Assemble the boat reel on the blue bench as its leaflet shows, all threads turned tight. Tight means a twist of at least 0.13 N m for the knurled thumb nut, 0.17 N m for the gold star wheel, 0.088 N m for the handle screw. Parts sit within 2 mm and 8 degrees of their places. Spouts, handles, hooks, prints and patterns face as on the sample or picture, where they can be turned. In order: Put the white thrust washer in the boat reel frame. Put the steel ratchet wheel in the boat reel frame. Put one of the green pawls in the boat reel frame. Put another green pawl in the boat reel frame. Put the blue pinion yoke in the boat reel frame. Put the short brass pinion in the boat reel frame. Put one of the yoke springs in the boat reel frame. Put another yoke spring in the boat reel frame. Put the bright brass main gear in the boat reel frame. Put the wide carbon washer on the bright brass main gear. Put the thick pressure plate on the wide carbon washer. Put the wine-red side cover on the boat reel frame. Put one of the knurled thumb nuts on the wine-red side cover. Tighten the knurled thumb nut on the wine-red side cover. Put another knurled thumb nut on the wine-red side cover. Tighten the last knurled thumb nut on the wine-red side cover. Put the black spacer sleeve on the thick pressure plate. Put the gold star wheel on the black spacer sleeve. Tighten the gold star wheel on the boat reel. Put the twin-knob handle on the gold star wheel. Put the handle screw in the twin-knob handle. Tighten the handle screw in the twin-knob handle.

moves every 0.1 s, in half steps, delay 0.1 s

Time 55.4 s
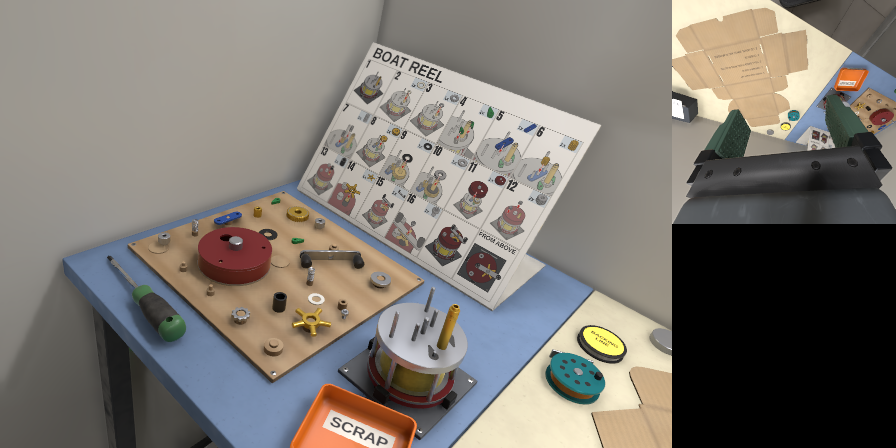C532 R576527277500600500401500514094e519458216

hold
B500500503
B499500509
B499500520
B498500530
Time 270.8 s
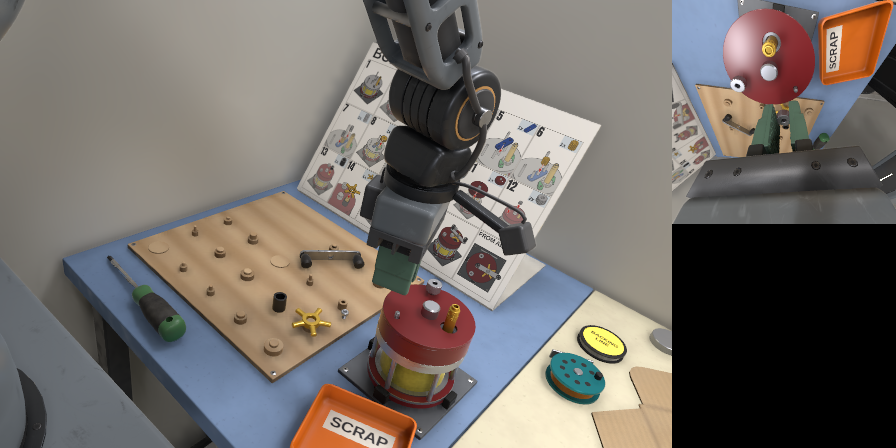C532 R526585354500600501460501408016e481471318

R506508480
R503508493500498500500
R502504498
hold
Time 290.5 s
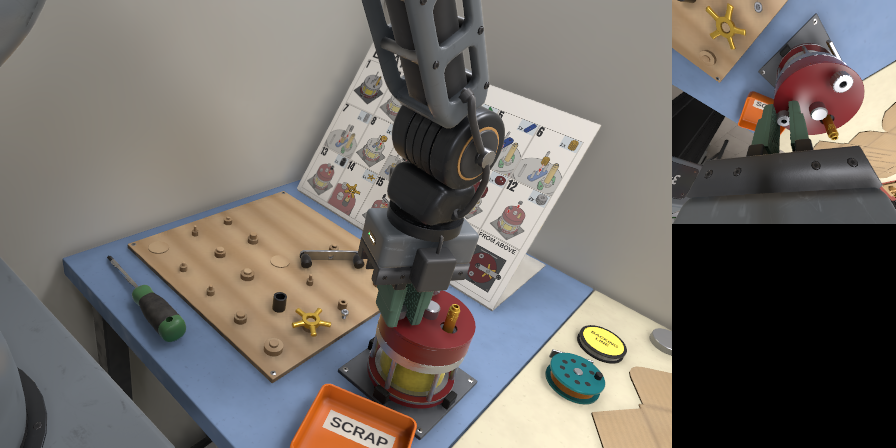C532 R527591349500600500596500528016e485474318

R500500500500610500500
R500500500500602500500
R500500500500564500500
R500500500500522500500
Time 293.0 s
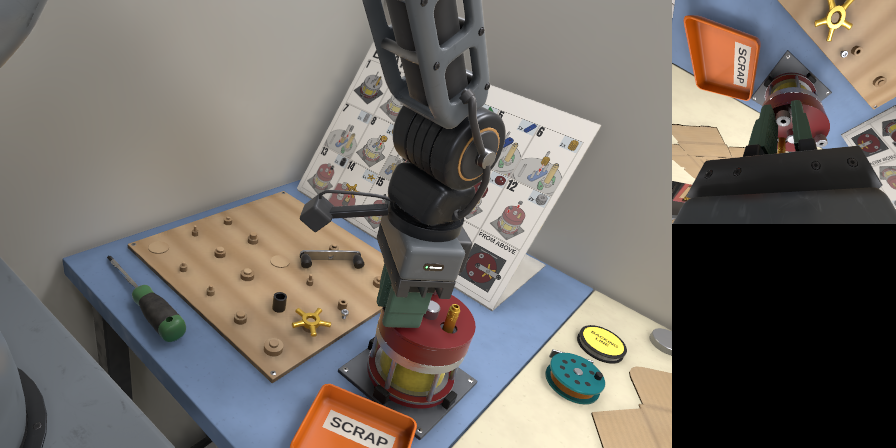C532 R527591349500600500487500599021e485474318

R500500500500390500500
R500500500500390500500
R500500500500390500500
R500500500500390500500
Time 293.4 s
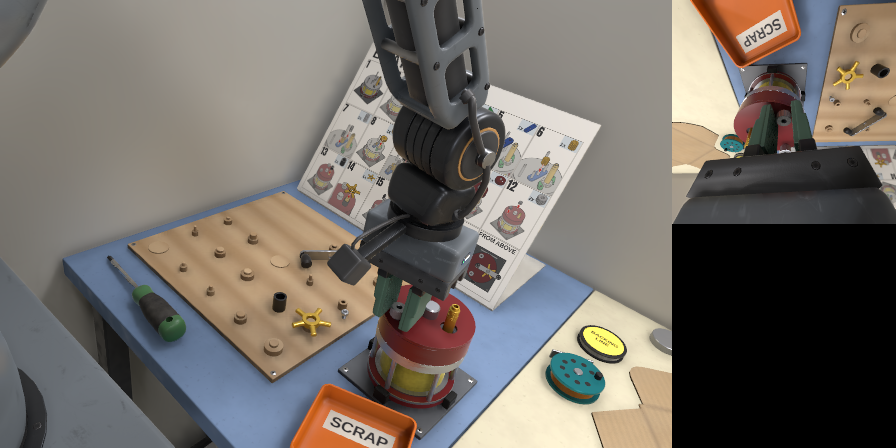C532 R528591349500600500412500548021e485474318

R500500500500390500500
R500500500500390500500
R500500500500390500500
R500500500500390500500
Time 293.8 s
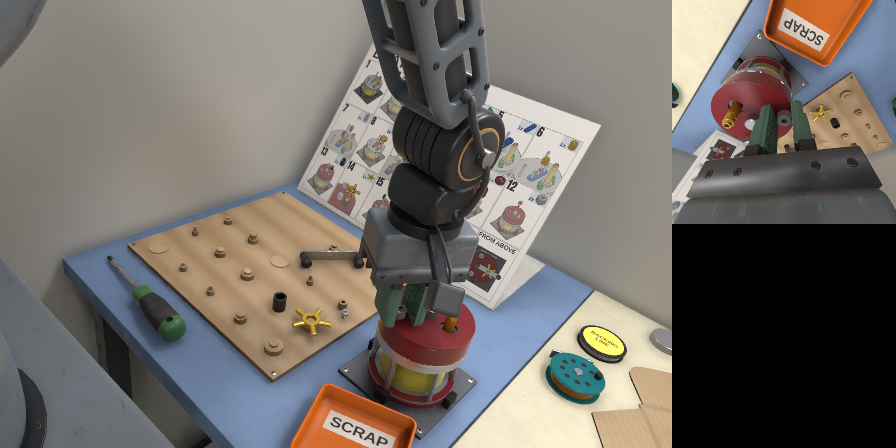C532 R527591349500600500406500467021e485474318

R500498500500390500500
R500498500500390500500
R500500500500390500500
R500500500500390500500
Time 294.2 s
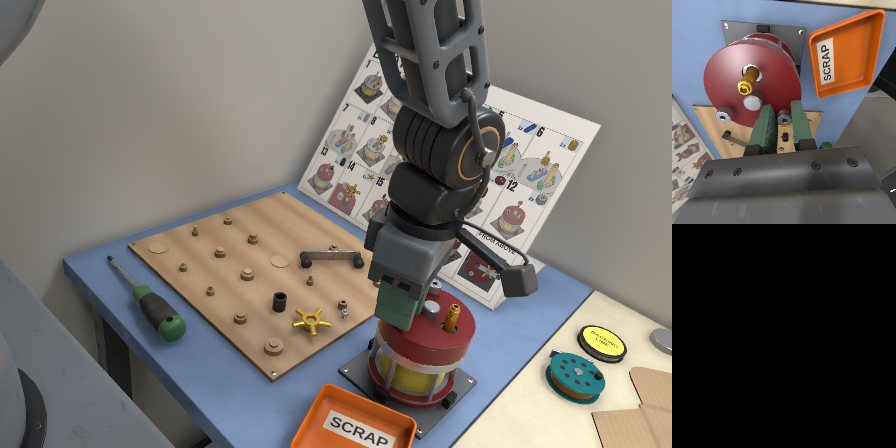C532 R527591349500600500462500408021e485474318

R500500500500390500500
R500500500500398500500
R500500500500438500500
R500500500500478500500
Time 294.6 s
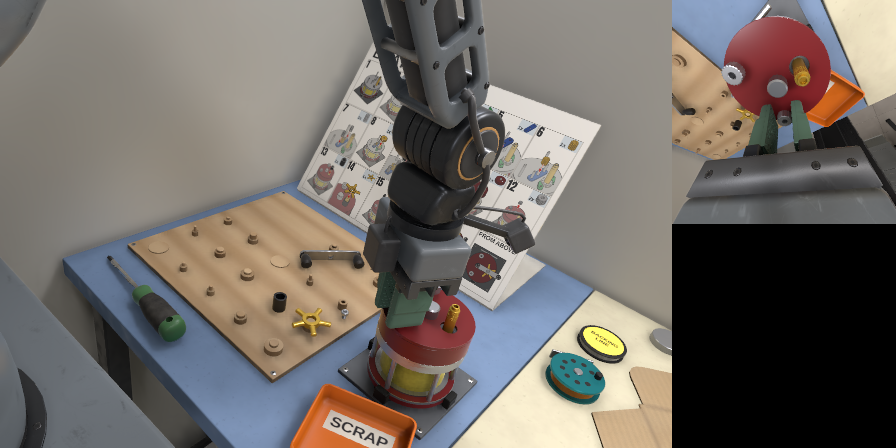C532 R527591349500600500536500407021e485474318

hold
R500500500500500500480
hold
hold
hold
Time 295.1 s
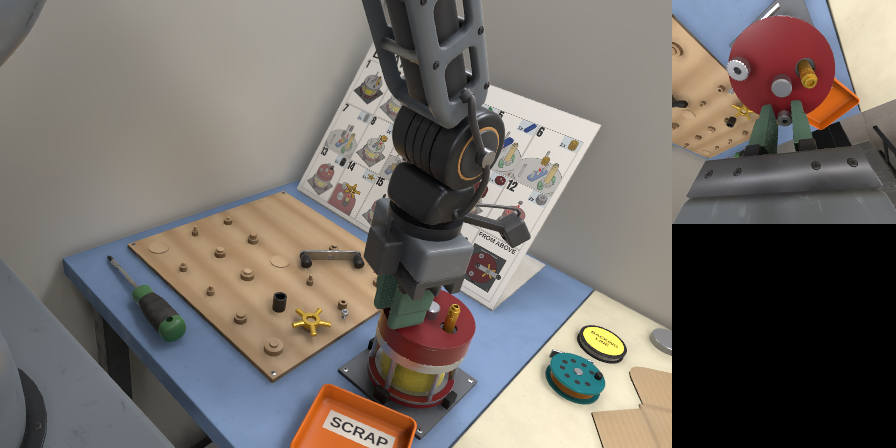C532 R527591349500600500540500409021e485474318

R500500500
hold
R500500500500508500500
R500500500500548500500
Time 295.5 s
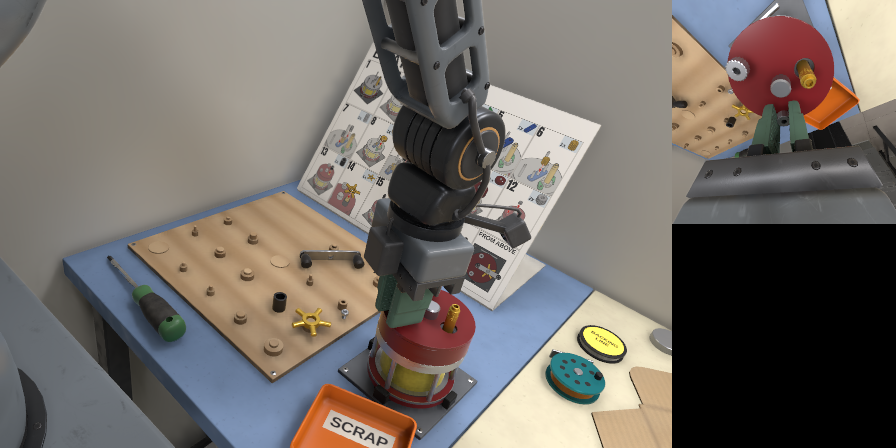C532 R528591349500600500540500408015e485474318

R500500500500588500500
R500500500500606500500
R500500500500610500500
R500500500500610500500
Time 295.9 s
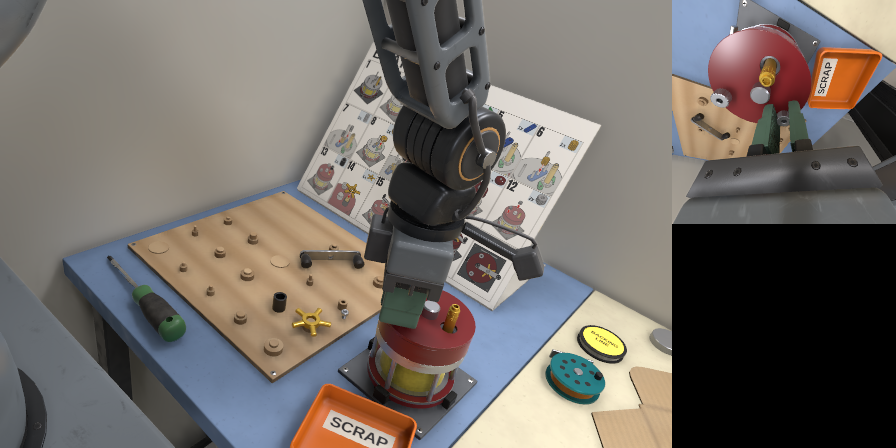C532 R528591349500600500476500403015e485474318

R500500500500610500500
R500500502500610500500
R500500502500610500500
R500500502500610500500
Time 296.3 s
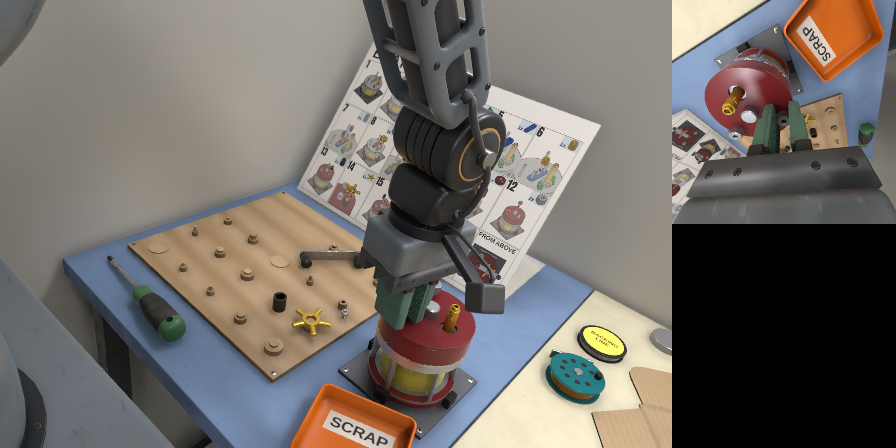C532 R527591349500600500412500453015e485474318

R500500502500610500500
R500500502500610500500
R500500502500610500500
R500500502500610500500
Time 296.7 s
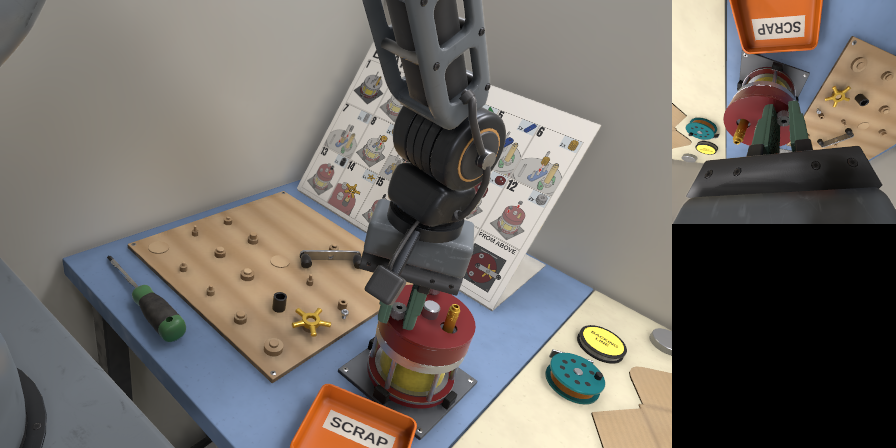C532 R527591349500600500403500524015e485474318

R500500502500610500500
R502500502500610500500
R502500502500606500500
R500500500500462500500
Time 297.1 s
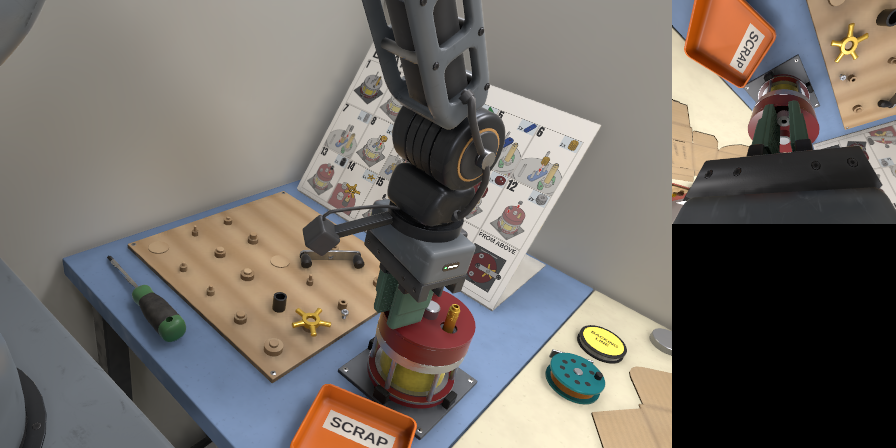C532 R527591349500600500460500592015e485474318

hold
hold
hold
hold
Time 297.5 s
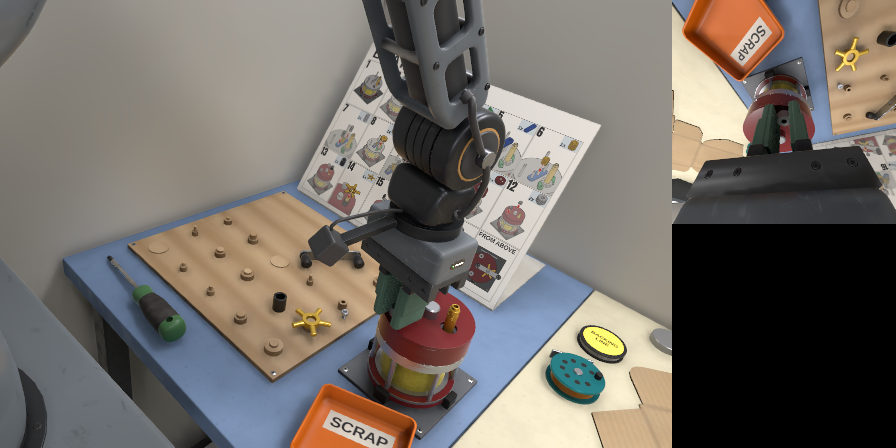C532 R527591349500600500438500578015e485474318

R500500500500518500500
R500500500500536500500
R500500500500542500500
R500500500500542500500
